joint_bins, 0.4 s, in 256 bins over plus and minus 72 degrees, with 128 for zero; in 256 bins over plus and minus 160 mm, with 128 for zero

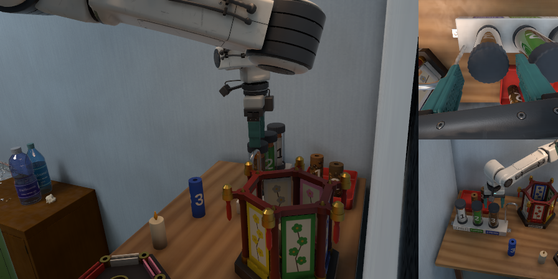R joints -10 73 -103 110 69 -85 124, 575 423 205, 0 0 -100, 1 100 0, 72. Torso joints 593. Base. Camera 701 -395 490, -29 90 -32, 96 28 -9

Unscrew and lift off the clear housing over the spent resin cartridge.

128 124 125 124 124 131 126 194 128 128 128 128
